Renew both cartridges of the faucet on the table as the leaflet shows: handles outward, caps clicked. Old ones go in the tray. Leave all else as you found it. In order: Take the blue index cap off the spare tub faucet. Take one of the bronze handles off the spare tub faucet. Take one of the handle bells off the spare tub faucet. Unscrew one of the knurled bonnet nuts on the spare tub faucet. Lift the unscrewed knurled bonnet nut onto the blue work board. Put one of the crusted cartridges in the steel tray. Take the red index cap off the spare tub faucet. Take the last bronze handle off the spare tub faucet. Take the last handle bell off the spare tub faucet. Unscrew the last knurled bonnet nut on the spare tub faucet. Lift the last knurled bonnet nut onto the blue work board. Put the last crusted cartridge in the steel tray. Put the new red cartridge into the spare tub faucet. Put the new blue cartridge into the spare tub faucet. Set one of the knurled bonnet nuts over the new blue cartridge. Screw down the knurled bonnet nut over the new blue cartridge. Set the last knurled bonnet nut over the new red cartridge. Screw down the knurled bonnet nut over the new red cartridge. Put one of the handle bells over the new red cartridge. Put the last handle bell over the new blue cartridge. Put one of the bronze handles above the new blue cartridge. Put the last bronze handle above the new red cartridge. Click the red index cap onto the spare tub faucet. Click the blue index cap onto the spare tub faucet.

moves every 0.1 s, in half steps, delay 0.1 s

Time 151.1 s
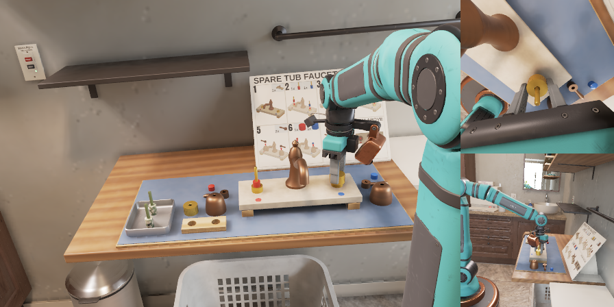C526 R562636476500600500569500573037

R500496500500586500500
R500496500500544500500
hold
hold
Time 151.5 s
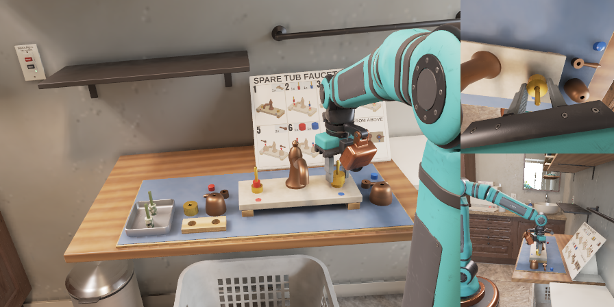C526 R562636476500600500594500533037

hold
R500496500500484500511
R500496500500464500500
R501498498500428500500
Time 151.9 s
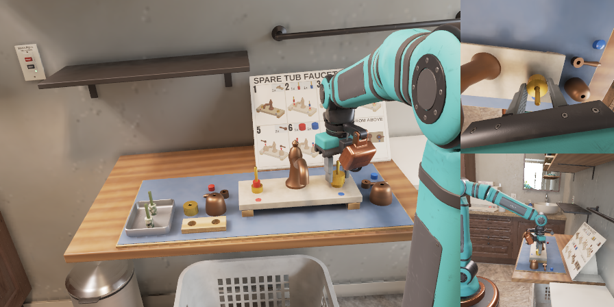C526 R562636476500600500593500537048

R501498498500398500500
R501498498500376500500
R499498498500370500500
R499498498500370500500
